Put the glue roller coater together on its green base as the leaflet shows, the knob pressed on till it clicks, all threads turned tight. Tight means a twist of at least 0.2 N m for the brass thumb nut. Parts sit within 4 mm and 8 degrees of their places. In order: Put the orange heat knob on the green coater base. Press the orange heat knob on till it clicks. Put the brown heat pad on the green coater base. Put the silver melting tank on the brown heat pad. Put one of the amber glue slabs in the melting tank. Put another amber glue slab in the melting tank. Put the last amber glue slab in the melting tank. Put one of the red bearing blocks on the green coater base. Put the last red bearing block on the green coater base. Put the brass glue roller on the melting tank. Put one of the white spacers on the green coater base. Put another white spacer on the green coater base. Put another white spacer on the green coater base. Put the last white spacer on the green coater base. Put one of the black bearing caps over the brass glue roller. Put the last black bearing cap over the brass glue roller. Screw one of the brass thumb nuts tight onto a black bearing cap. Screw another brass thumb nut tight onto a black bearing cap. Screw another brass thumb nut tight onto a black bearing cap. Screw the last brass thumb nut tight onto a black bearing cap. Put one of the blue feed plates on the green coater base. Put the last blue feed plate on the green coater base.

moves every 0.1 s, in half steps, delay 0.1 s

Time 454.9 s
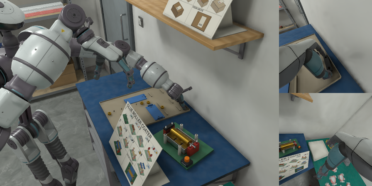C534 R468620455500600501593500464119t521486652i530630654m506630655e378622388 L556774618533594509527500404048t522489654i522395655m509445580e455674634

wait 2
L500498502
L500490502
L502468500
L502444500
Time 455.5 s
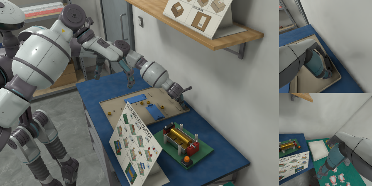C534 R468620455500600501593500464119t521486652i530630654m506630655e378622387 L556773619532594509527500404048t522488654i521396655m509444579e455674634

L500426500
L498416500e498458528
L500410488e502454522
L502410472500504500500e502460516
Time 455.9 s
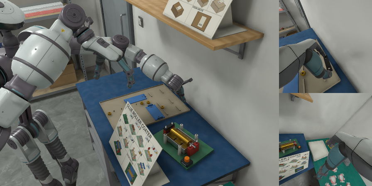C534 R468620455500600501593500464119t521486652i530630654m506630655e378622388 L556756618533594509527500404048t522488654i521396655m509444579e454667640

L500434444500514502500e506474502
L501456418500522502500e510482488
L501482392500530500500e514494474
L501494378500536500500e516500466
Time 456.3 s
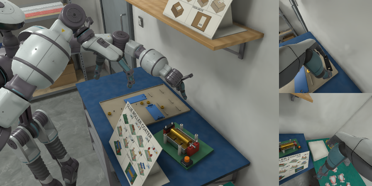C534 R468620455500600501593500464119t521486652i530630654m506630655e378622388 L556743604533594505515500401048t522488654i521396655m509444579e456660641

L499500374500540500500e518502462
L501500374500542500500e516502462
L501500374498542500500e516502460
L501500374498544500500e516500460
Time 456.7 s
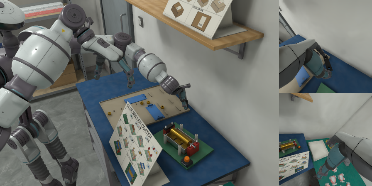C534 R468620455500600501593500464119t521486652i530630654m506630655e378622388 L557743576533594495484500401048t522488654i521396655m509444579e459660633

L499500374500544500500e516500460
L501500374498544498500e516502456
L503498374498544498500e514502454
L503498376498544500500e514500450
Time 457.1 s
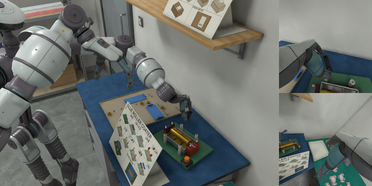C534 R468620455500600501593500464119t521486652i530630654m506630655e378622388 L557743548529594485453500412048t522488654i521396655m509444579e463661623

L499502378498540500500e514504446
L501502384498536498500e512504444
L503498394498530498500e510502446
L503500408498524500500e508504450
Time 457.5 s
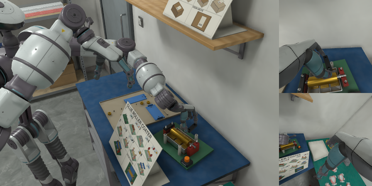C534 R468620455500600501593500464119t521486652i530630654m506630655e378622388 L557743522524594477430500429048t522488654i521396655m509444579e466661611

L501512430498518500500e506510458
L502520450498514500500
L502522472
L500522490
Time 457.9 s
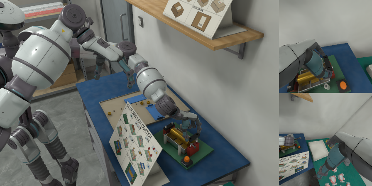C534 R468620455500600501593500464119t521486652i530630654m506630655e378622388 L558746507520594474421499438048t522488654i521396655m509444579e468663601

L498516496
L500506500
L502500502500500498500
L500500502
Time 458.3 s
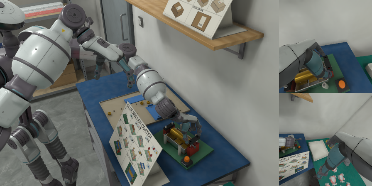C534 R468620455500600501593500464119t521486652i530630654m506630655e378622388 L558748506520594473421499438048t522488654i521396655m509444579e468665599

hold
L500500500
hold
L500506500498500498500
L498510500496500496500
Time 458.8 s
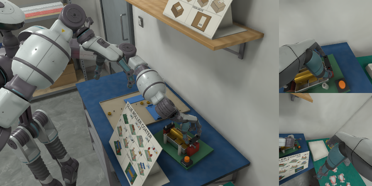C534 R468620455500600501593500464119t521486652i530630654m506630655e378622388 L558748506521594473421500438048t522488654i521396655m509444579e468665599

L496512500496500496500
L498510500496500496500
L498512500
L498512500
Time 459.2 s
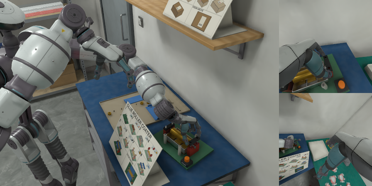C534 R468620455500600501593500464119t521486652i530630654m506630655e378622388 L557751507524593471421501438048t522488654i521396655m509444579e467667601

L500512498
L500510498
L500512500e500498496
L500510500
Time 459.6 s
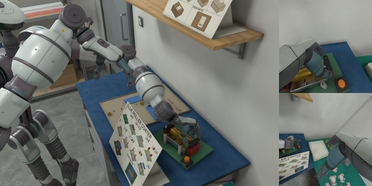C534 R468620455500600501593500464119t521486652i530630654m506630655e378622388 L557753506523593471421500438048t522488654i521395655m509444579e467668600

L500510500
L500512502
L500512500
L500510500
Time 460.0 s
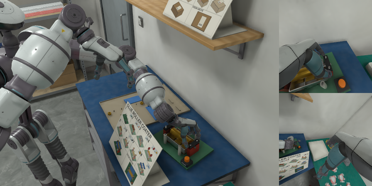C534 R468620455500600501593500464119t521486652i530630654m506630655e378622388 L557756506523593471421500438048t522488654i521396655m509444579e467669599

L500510500
L500508500
hold
hold
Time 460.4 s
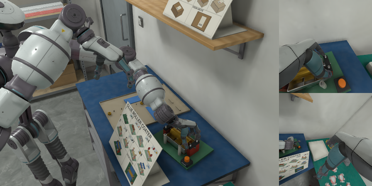C534 R468620455500600501593500464119t521486652i530630654m506630655e378622388 L557757506524593470421500438048t522488654i521395655m509444579e466670599

hold
hold
L500504500
hold
L500500500
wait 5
Lt499494499i501507500
Lt499497500i500503500
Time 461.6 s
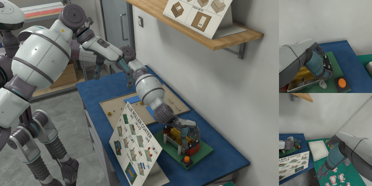C534 R468620455500600501593500464119t521486652i530630654m506630655e378622388 L557757506524593470421500438048t522488654i521395655m509444579e466670599

Lt500500501i500499500
Lt500501500
Li500499500
Lt500501500i500499500
Lt500502500i500498500
Lt500505500i500495500m500500501
Lt500505500m500501506
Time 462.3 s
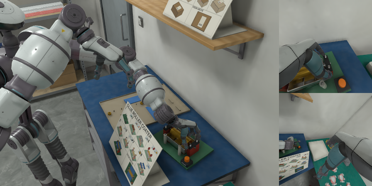C534 R468620455500600501593500464119t521486652i530630654m506630655e378622388 L557758506524593471421500438051t522490654i521393655m509444579e466670599

Lm500502509
Lm500501509
Lm500500507
hold
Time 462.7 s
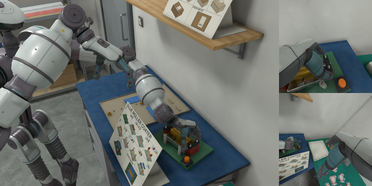C534 R468620455500600501593500464119t521486652i530630654m506630655e378622388 L557758506524593471421500438057t522495654i521389655m509446588e466670599

L500490500
L500474500m500500501
L500460500
L500452500m500500501
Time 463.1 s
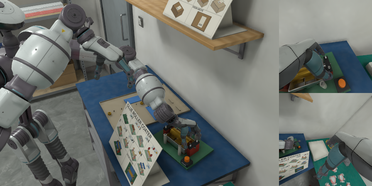C534 R468620455500600501593500464119t521486652i530630654m506630655e378622388 L557755506524593471421500438057t522495654i521389655m509446592e467669600

L500462500
L500482500
L500500500
hold
